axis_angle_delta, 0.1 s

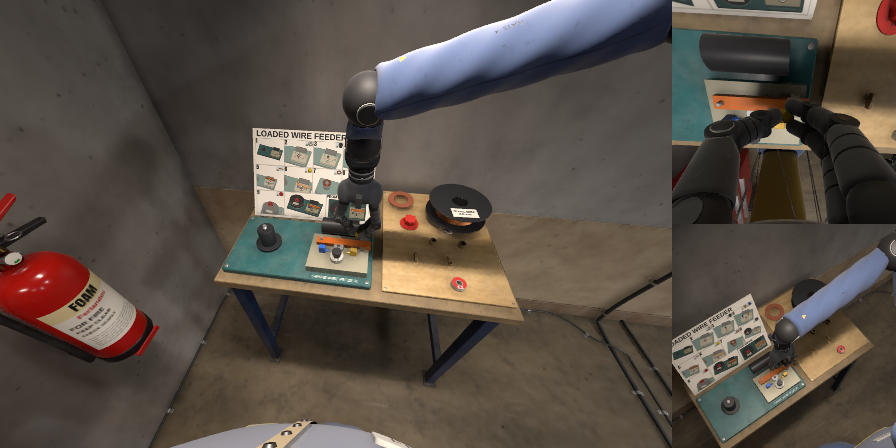R 625 21 104, 0 -1 -100, 0 -100 1, 3, tips 0 -14 176, 15 10 178, -15 14 178. Camera 137 8 613, 70 11 -71, 15 -99 0

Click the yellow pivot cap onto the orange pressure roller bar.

position: -0.2 6.0 0.7; rotation: 0.93 -0.34 0.10 0.3; gripper: 0.0; thumb: 0.0 0.8 -0.3; index: 0.0 -0.5 -0.2; middle: 0.0 -0.8 -0.3
